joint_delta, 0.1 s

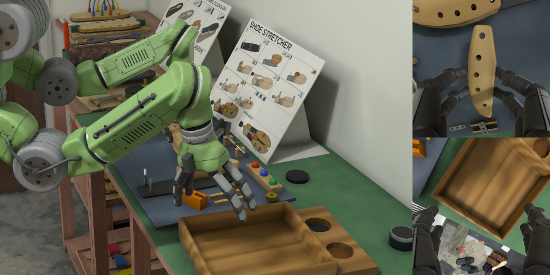R joints 30 -31 66 93 119 156 146, 403 -350 144, 23 -1 -97, 50 -86 13, 126, tips 18 -74 147, 18 74 147, -18 74 147, -18 -74 147. L joints -14 3 45 67 116 153 116, 517 88 79, 0 0 -100, -97 24 0, 36, tips 19 26 146, 18 -26 146, -18 -25 146, -18 26 146. Torso joints 726. Base. Camera -99 -1367 816, 39 82 -43, 91 -42 2

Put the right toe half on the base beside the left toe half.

R500501500499500500500500 L459529524444504495379485t500479492i500531487m500529488r500471488 B500500500
